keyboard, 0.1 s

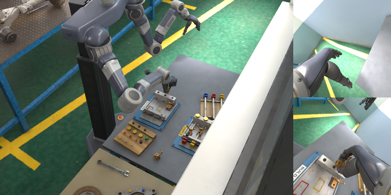R 103 1247 1300, 1 100 -3, 44 3 90, 17, tips 15 29 124, 24 61 125, 7 61 125, -10 43 56, -22 42 51. L 288 1136 1760, 0 100 0, -90 0 -44, 96, tips 15 12 123, 21 -106 124, 4 -106 125, -13 -107 122, -28 -104 102. Base. Camera 1358, -1 71 70, 100 2 0

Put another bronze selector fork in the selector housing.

R> a7 s5 q7 x15
